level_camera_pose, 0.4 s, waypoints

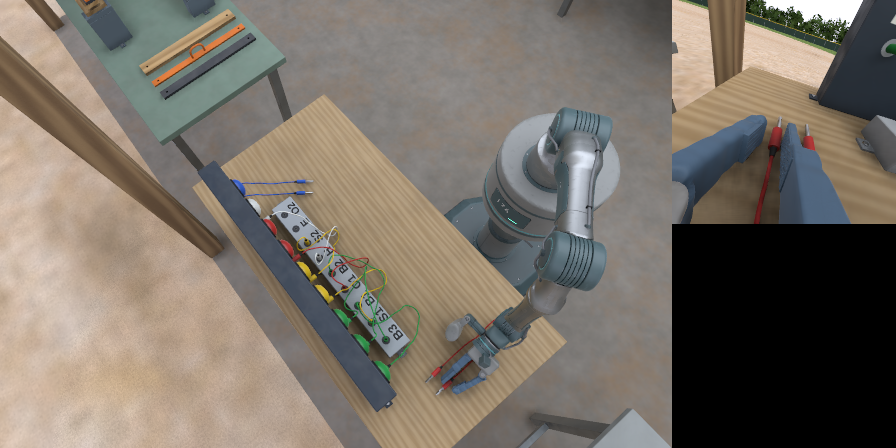R 198 1363 19, -72 35 -59, -63 0 77, 23. Base. Camera 1382, -9 93 36, 100 9 0
R549841255428535441437500577023 B500500500

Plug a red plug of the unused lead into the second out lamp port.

R549841255428535441437500577000
